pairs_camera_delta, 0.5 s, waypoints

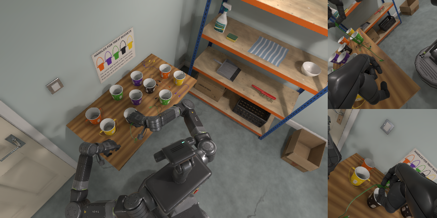R -200 91 1161, -32 34 89, -78 -62 -4, 0, tips 18 36 107, 19 54 108, 7 46 63, -10 43 56, -22 42 51. L -322 279 1188, -3 56 83, -77 51 -37, 12, tips 17 -28 107, 18 -66 108, 7 -44 74, -10 -40 66, -22 -39 60. Base. Camera 2143, 7 -52 -85

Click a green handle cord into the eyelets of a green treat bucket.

R: position x=-86 y=-82 z=+63 rotation rx=-0.2 ry=-1.4 rz=-3.8 grip=+1 thumb thumb_x=+0 thumb_y=+12 thumb_z=-6 index index_x=+4 index_y=-15 index_z=-13 middle middle_x=+0 middle_y=+0 middle_z=+0 ring ring_x=+0 ring_y=+0 ring_z=+0 little little_x=+0 little_y=+0 little_z=+0 | L: position x=+0 y=+0 z=+0 rotation rx=+0.0 ry=-0.1 rz=+0.1 grip=+1 thumb thumb_x=+0 thumb_y=+1 thumb_z=+0 index index_x=+0 index_y=+0 index_z=+0 middle middle_x=+0 middle_y=+0 middle_z=+0 little little_x=+0 little_y=+0 little_z=+0 | base forward=+0 left=+0 turn_left=+0.0
